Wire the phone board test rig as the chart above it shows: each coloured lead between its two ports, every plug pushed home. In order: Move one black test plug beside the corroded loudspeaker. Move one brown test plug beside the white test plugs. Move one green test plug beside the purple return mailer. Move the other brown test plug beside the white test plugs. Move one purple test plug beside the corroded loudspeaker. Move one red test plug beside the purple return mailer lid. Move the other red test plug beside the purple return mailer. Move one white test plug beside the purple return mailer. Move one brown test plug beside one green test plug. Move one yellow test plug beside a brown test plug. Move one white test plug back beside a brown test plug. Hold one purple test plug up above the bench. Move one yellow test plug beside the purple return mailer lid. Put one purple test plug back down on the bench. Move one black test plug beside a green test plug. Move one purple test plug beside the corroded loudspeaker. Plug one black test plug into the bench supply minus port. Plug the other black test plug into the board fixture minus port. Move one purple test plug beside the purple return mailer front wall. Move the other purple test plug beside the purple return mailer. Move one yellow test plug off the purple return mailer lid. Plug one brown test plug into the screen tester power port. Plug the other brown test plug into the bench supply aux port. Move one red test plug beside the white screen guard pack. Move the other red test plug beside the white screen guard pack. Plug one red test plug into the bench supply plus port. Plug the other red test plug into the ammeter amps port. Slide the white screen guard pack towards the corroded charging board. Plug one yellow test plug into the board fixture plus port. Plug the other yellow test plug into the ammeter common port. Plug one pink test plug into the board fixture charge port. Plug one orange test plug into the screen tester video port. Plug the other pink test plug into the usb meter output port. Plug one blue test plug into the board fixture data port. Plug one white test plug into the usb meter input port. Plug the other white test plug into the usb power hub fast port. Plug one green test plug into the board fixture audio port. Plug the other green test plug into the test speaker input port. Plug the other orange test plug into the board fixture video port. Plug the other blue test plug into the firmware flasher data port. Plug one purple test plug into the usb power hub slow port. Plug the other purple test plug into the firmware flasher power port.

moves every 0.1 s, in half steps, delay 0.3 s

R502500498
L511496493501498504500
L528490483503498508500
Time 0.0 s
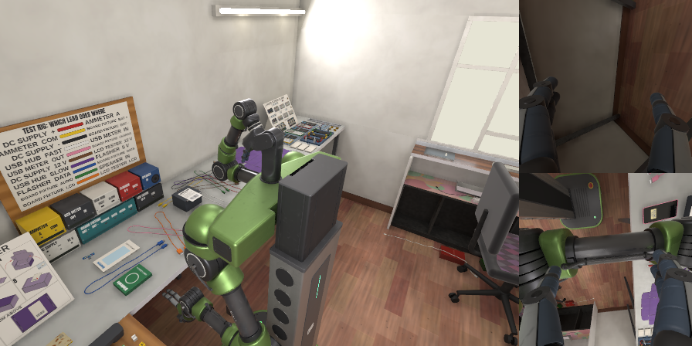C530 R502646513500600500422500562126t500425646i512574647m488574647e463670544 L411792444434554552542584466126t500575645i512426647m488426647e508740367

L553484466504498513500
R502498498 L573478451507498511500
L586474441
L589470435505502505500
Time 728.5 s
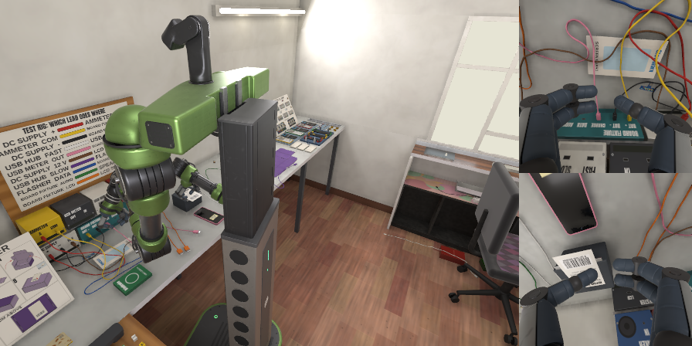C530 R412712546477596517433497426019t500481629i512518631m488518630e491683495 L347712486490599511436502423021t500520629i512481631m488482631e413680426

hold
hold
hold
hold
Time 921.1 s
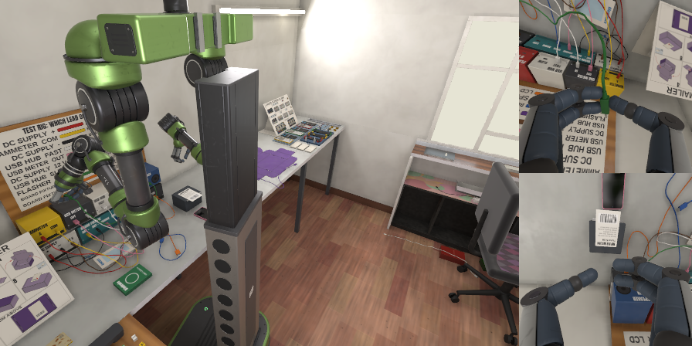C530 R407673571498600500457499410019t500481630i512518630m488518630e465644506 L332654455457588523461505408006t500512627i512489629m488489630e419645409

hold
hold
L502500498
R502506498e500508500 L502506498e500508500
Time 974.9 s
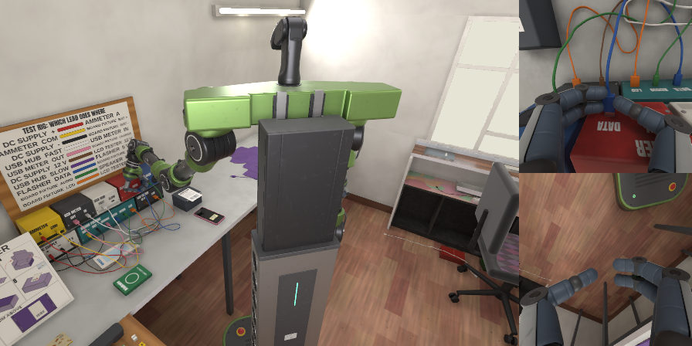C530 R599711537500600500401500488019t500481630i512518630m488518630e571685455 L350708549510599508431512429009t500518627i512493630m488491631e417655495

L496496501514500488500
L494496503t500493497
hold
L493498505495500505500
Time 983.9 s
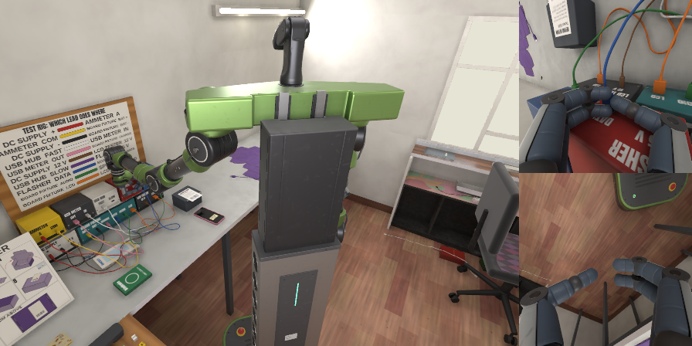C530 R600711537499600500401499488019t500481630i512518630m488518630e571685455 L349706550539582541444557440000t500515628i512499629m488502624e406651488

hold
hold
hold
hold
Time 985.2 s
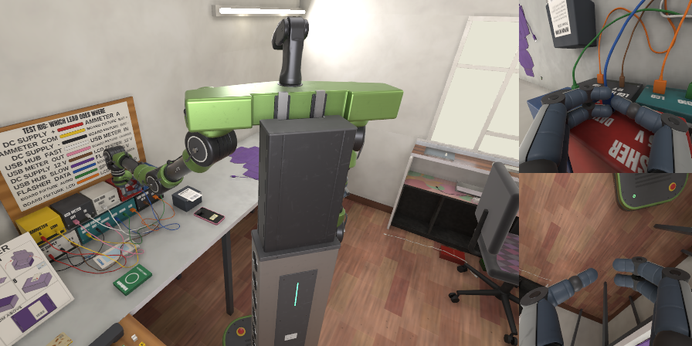C530 R600711537500600500401500488019t500481630i512518630m488518630e571685455 L349706550539582541444557440000t500516628i512498629m488502624e407652488

Lt500516501i500484501m500482504
Lt500514500m500488503
L494502501t500511500
Li500499500m500497501
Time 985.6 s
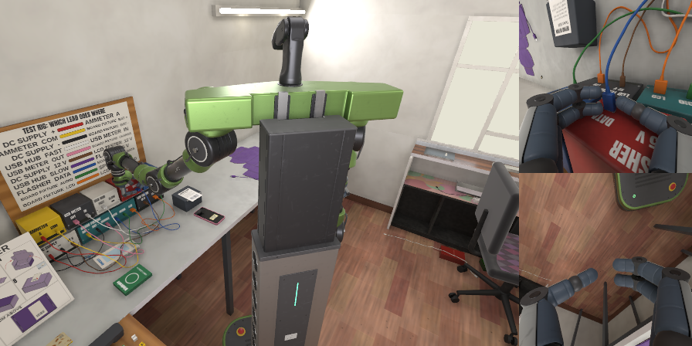C530 R600711537500600500401500488019t500481630i512518630m488518630e571685455 L349706551539582542444557440022t500524629i512484630m488487628e407652487

Lm500498501
Lt500503500
Lt500502500
Lt500501500
L492500499t500500501
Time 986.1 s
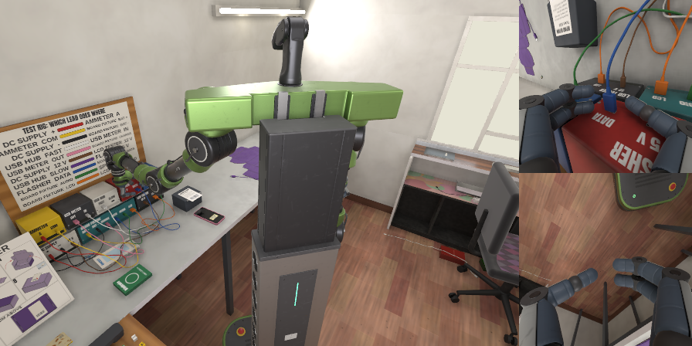C530 R600711537500600500401500488019t500481630i512518630m488518630e571685455 L350706551539582542445557439039t500534629i512478631m488478630e407652488

L492498501496506503500t500499501
L492498501486504512500t500498500
L494498501475502523500t500498500
L496496501470502530500
L498494502465502536500t500499500
L500496502463502536500
L500498502461500535500
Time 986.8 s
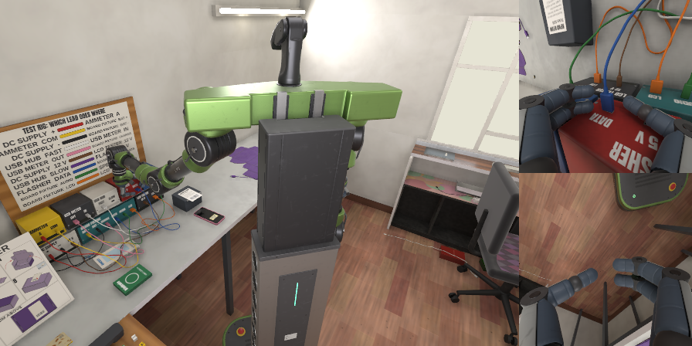C530 R599711537500600500401500488019t500481630i512518630m488518630e571685455 L349707550535586537443551435036t500531630i512478631m488478630e408652489

L500500502461500535500
L500500502468500530500t500499500
L502500500479500520500
hold
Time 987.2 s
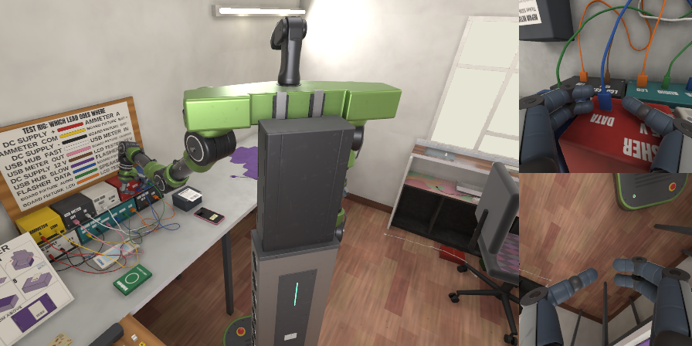C530 R599711537500600500401500488019t500481630i512518630m488518630e571685455 L348708550517597520437526427035t500530630i512478631m488478630e413653493

Lt500500499
L500498498498502502500
hold
hold
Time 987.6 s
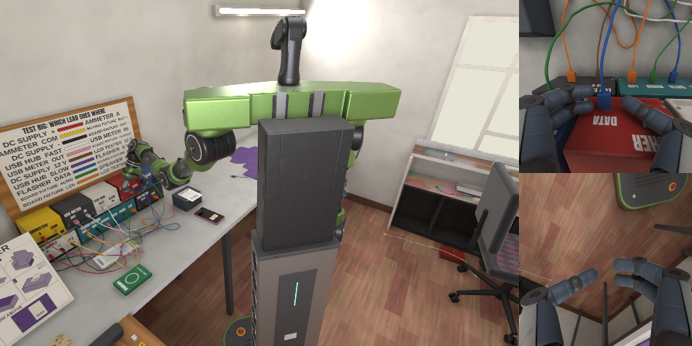C530 R599711537500600500401500488019t500481630i512518630m488518630e571685455 L348708550504600506436508424035t500529630i512478631m488478630e416653497

L502500500t500496500i500503500m500503500
L502504500
Lt500496500
L502504498t500496500
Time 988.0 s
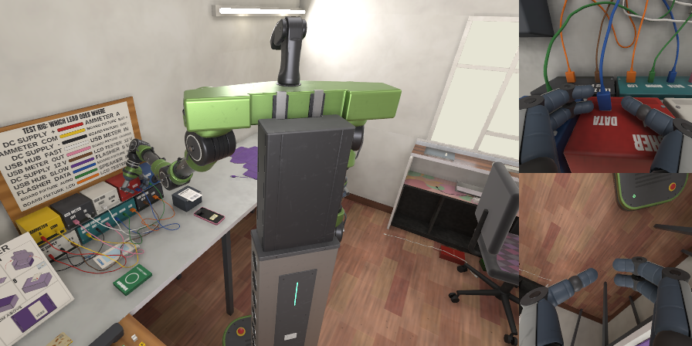C530 R599711537500600500401500488019t500481630i512518630m488518630e571685455 L348708550503600506435507424034t500529629i512478631m488478630e416653497

Lt500496500
Lt500498500
Lt500497499i500503499m500503499
Lt500494497i500506498m500506498
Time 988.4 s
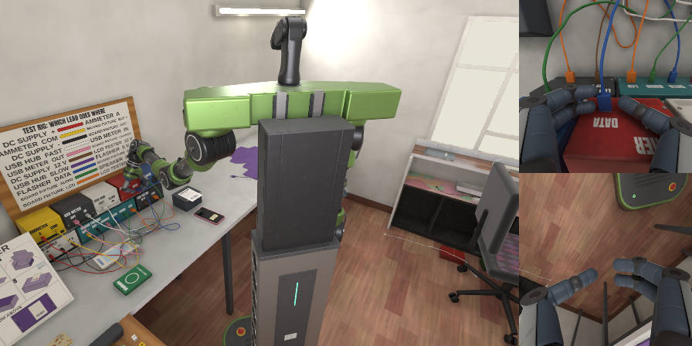C530 R599711537500600500401500488019t500481630i512518630m488518630e571685455 L348709550503600505435506424027t500524629i512480630m488480630e416653497

Lt500491496i500507497m500507497
Lt500494497i500506498m500506498
Lt500497500m500504500
Lt500500501i500503500m500502501
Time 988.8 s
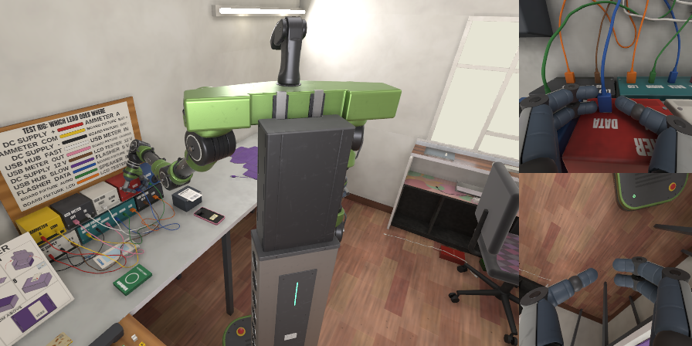C530 R599711537500600500401500488019t500481630i512518630m488518630e571685455 L348709550503600505435506424019t500519627i512484630m488484629e416653497

Lt500499501
Lt500498499m500502499
Lt500498499
Lt500497499i500504499m500503499
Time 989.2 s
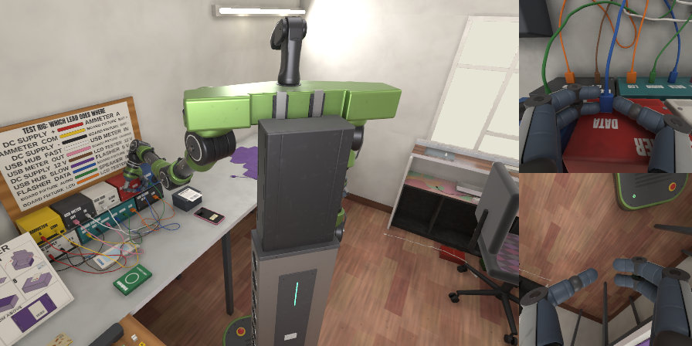C530 R599711537500600500401500488019t500481630i512518630m488518630e571685455 L348709550503600505435506424014t500517627i512486629m488487629e416653497

hold
Lt500496499
Li500505498m500503499
Lt500497499i500504498
hold
L500498500t500495498i500506498m500505499
L498498502t500493496i500507497m500506498
L494498503t500492496
L491496505i500508496m500506497
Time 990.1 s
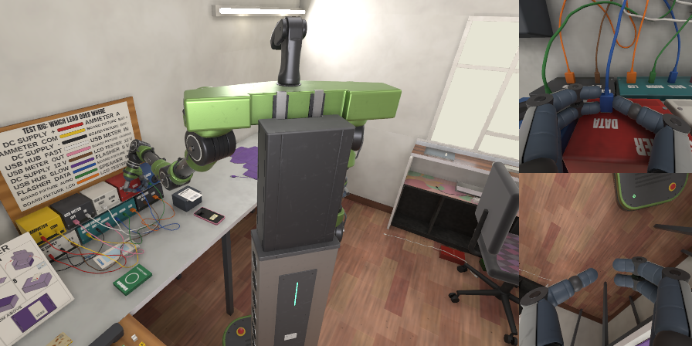C530 R599711537500600500401500488019t500481630i512518630m488518630e571685455 L348709550503600505435506424013t500517628i512487630m488487629e416653497

L487496506t500492496
L485496508
L483494510
hold
